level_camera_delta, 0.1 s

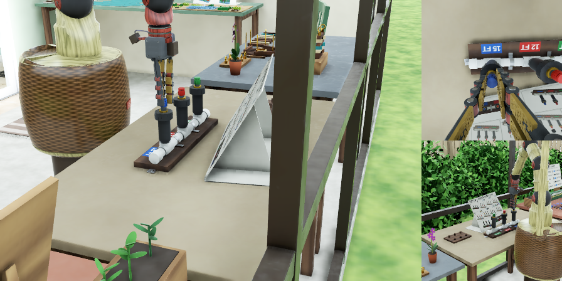R -140 440 1378, 0 100 0, 35 0 94, 18. Base. Camera 633, 0 38 92, 100 1 0

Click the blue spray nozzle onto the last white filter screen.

R500510501500500500492 B500500500
